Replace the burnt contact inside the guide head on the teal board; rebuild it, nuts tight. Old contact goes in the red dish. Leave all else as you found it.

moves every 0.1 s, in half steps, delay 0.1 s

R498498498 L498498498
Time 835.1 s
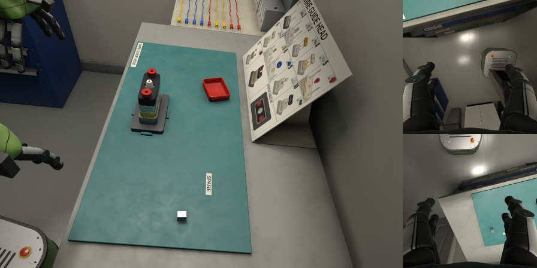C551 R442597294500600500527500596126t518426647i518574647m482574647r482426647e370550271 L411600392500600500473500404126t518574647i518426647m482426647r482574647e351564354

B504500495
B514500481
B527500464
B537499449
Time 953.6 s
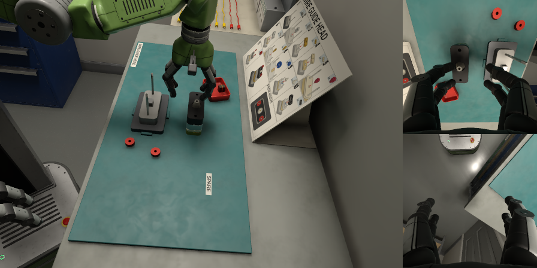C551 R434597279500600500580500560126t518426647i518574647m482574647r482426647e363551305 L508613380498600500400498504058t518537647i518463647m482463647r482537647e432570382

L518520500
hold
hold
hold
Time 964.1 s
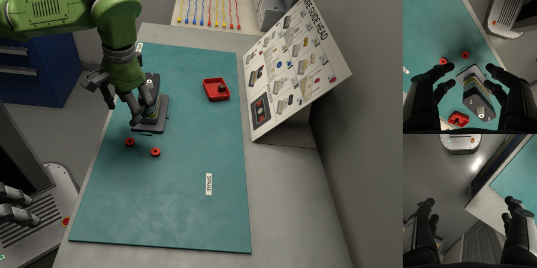C551 R434597279500600500580500560126t518426647i518574647m482574647r482426647e363551305 L470617359499600501424499565058t519537647i518463647m482463647r482537647e398571381

L487560471
L492534487
L494512497
hold
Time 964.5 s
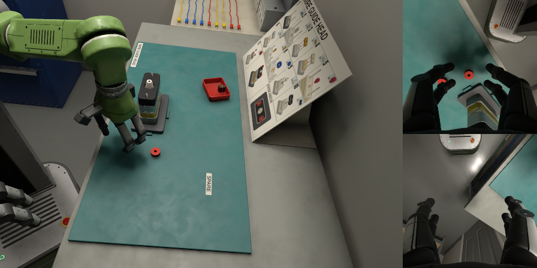C551 R434597279500600500580500560126t518426647i518574647m482574647r482426647e363551305 L466629352499600500424499565058t519537647i518463647m482463647r482537647e396577381

hold
Lt500509500i500489500m500509500r500491500
Lt500518500i500482499m500513500r500487500
Lt500515501i500482499m500512500r500488500
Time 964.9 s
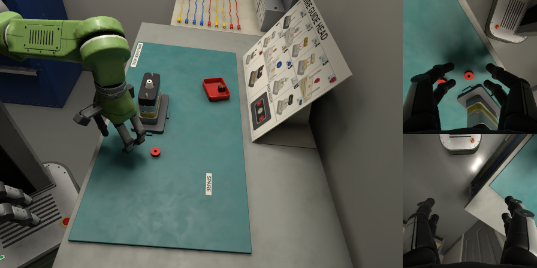C551 R434597279500600500580500560126t518426647i518574647m482574647r482426647e363551305 L466629352499600500423500564062t519539647i518461647m482465647r482535647e396577381

Lt500519498i500481497
Lt500522495i500481496
Lt500521495i500481495
Lt500515496i500484495r500499500
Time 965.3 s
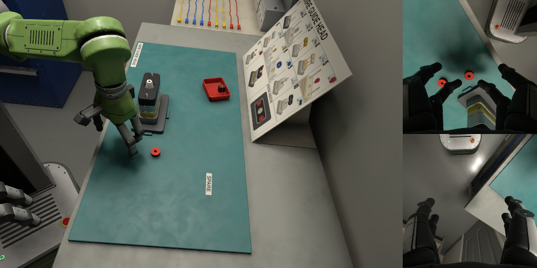C551 R434597279500600500580500560126t518426647i518574647m482574647r482426647e363551305 L466629352499600500423500564112t519565645i518437644m482477647r482524647e396577381

L498498500t500510497i500488496
Lt500510497i500491497
Lt500509497i500493498
Lt500508496i500494498
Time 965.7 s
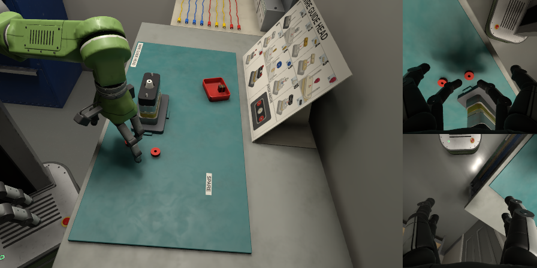C551 R434597279500600500580500560126t518426647i518574647m482574647r482426647e363551305 L466629352499600500423500564126t519583640i518419639m482477647r482523647e396577381

Lt500509495i500495498
L498500500t500508496i500495498
L498516502t500506496i500495498
L500534502t500507495i500496499
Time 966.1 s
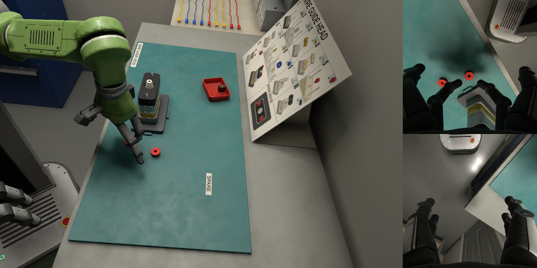C551 R434597279500600500580500560126t518426647i518574647m482574647r482426647e363551305 L466629352499600500423500564126t519595635i518413637m482477647r482523647e396577381

L500540502t500507495i500496498
L498534502t500504497i500495498
L498518500i500495498
Li500495497
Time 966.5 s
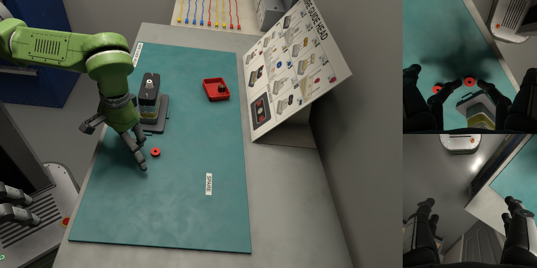C551 R434597279500600500580500560126t518426647i518574647m482574647r482426647e363551305 L467637352499600500423499564126t519603629i518407635m482477647r482523647e396580381

L496498500t500499500i500494496
Li500494495
Li500495496m500508500r500490500
Lt500499500m500510500
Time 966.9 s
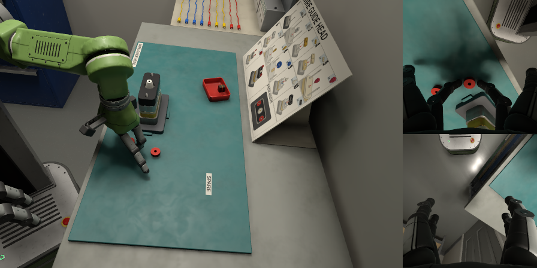C551 R434597279500600500580500560126t518426647i518574647m482574647r482426647e363551305 L467638352499600500423500564126t519602629i518399630m482477647r482523647e396580381

Lm500510500r500490500
Lt500499501m500511499r500489499
Lt500498501m500512498r500488498
Lm500513497r500487497
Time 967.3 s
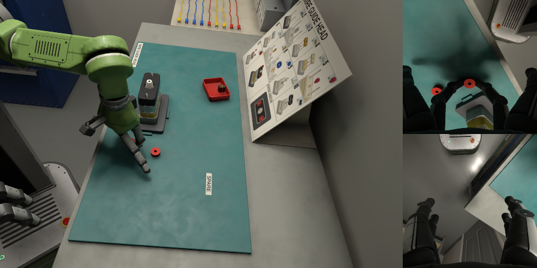C551 R434597279500600500580500560126t518426647i518574647m482574647r482426647e363551305 L467637352499600500423500564126t519600630i518396628m482482649r482518649e396580381

hold
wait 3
L498472502500492500500
L500442504500478500500
L507414511500450500500
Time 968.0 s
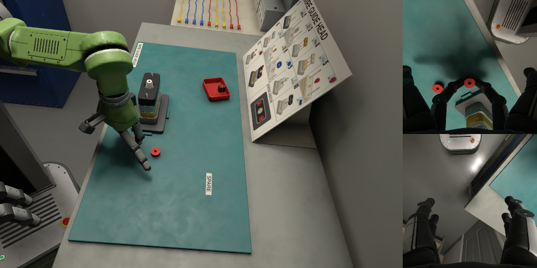C551 R434597279500600500580500560126t518426647i518574647m482574647r482426647e363551305 L467634352500600500421500561126t519598631i518396628m482482649r482517649e396580381

L515400522500424500500
L526398535500408500500
L535406544500400502500
L545420555500398502500
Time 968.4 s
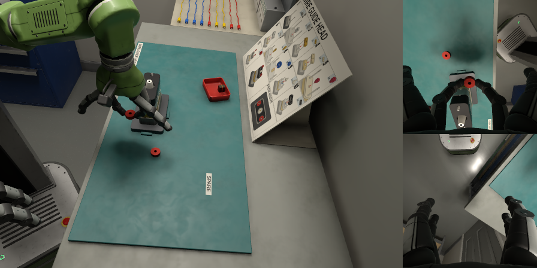C551 R434597279500600500580500560126t518426647i518574647m482574647r482426647e363551305 L471614358500600499400500510126t519598631i518396628m482482649r482517649e400574380

L549436561502402502500
L543462555502420502500
L529486541502444500500
L512498521502470498500
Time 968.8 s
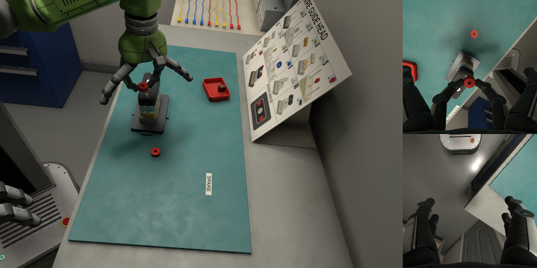C551 R434597279500600500580500560126t518426647i518574647m482574647r482426647e363551305 L481603369499600499415498448126t519598631i518396628m482482649r482517649e410568380

hold
L496496500
hold
L498500500
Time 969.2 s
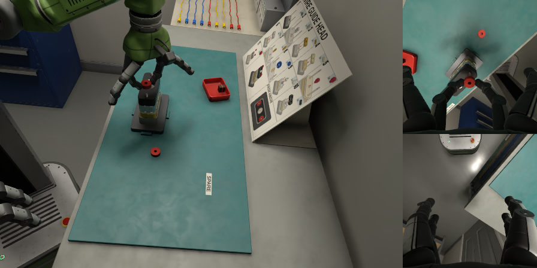C551 R434597279500600500580500560126t518426647i518574647m482574647r482426647e363551305 L482603371500600500419500441126t519598631i518396628m482482649r482517649e411568381

L498512500
L496522500500502500500
L494522501
L496516500
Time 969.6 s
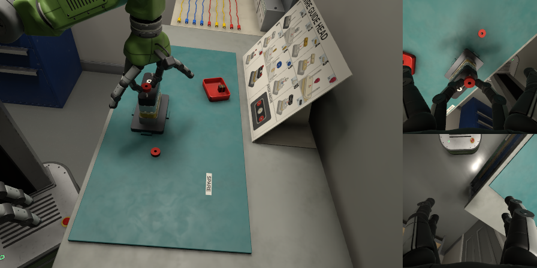C551 R434597279500600500580500560126t518426647i518574647m482574647r482426647e363551305 L482607371500600500419500441126t519598631i518396628m482482649r482517649e411570381

L496512500
L496508500500508500500
L490504497500548500500
L483500494500594500500
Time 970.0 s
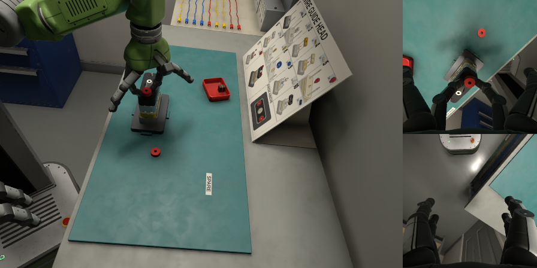C551 R434597279500600500580500559126t518426647i518574647m482574647r482426647e363551305 L482609370499600500416499446126t519598631i518396628m482483649r482518649e411573381

L477500497500616500500
L476500501498620500500
L478498505498620500500
L479500509500620500500
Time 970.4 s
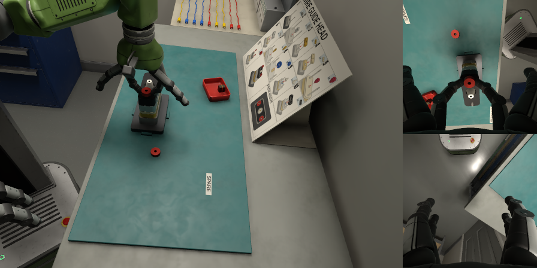C551 R434597279500600500580500560126t518426647i518574647m482574647r482426647e363551305 L478609370499600500404500527126t519598631i518396628m482482649r482517649e406570381

L481500512500620500500
L486500516500620500500
L488500518500620500500
L492498519500620500500e492494503
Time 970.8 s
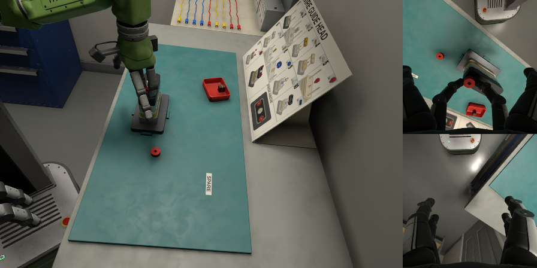C551 R434597279500600500580500560126t518426647i518574647m482574647r482426647e363551305 L476609372500600500459500591126t519598631i518396628m482482649r482517649e402566382

L496498521500622500500e500502502
L500500518500620500500e504502502
L504500518500620500500e506498501
L506498515500620500500e510498501
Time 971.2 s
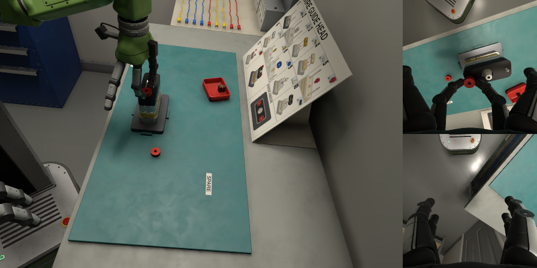C551 R434597279500600500580500560126t518426647i518574647m482574647r482426647e363551305 L476609376500600500545501589126t519598631i518396628m482482649r482517649e401565383

L510498513500622500500e512498501
L513500511500622498500e516498500
Re502502500 L513500507500620498500e516494500
L514498502500620498500e518496500
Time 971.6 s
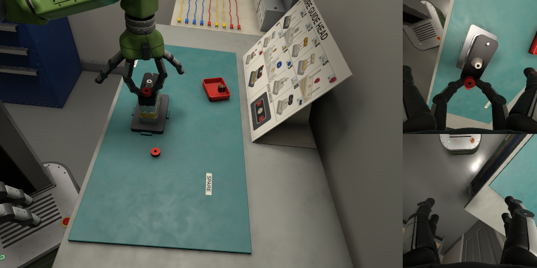C551 R434597279500600500580500560126t518426647i518574647m482574647r482426647e363551305 L479609379499600499598501522126t519598631i518396628m482483649r482518649e403564383

L516498498500622498500e520496498
L513498494500622498500e518498498
L511500491500622498500e516498496
Re502502500 L511500487500620498500e514496496
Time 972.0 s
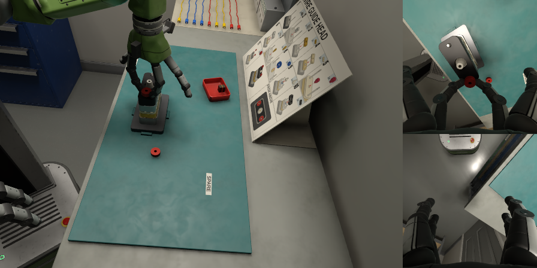C551 R434597279500600500580500559126t518426647i518574647m482574647r482426647e363552305 L482609378499600499579500438126t519598631i518396628m482483649r482518650e407563383

L506498485500620498500e511496495
L502498482500622498500e507500495
Re502502500 L498498482500622498500e504498496
L494498483500612500500
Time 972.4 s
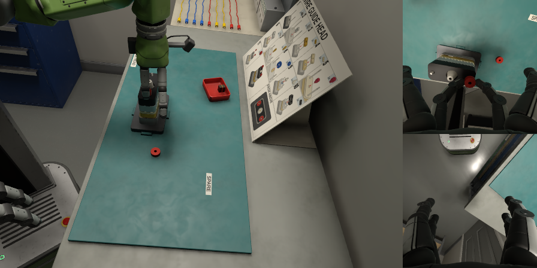C551 R434597279500600500580500559126t518426647i518574647m482574647r482426647e363552305 L484609374499600500502500400126t519598631i518396628m482483649r482518650e409562382

L493500489500570500500
L494500497500528500500
L496498500
hold
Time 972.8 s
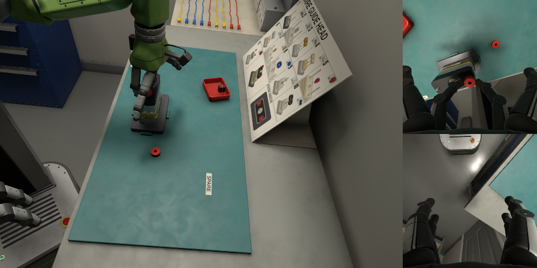C551 R434597279500600500580500560126t518426647i518574647m482574647r482426647e363552305 L484609372499600500459500409126t519598631i518396628m482483649r482518650e409561381

Lm500496500r500502500
Lm500493500r500504500
Lm500491500r500505500
Lm500495500r500503500
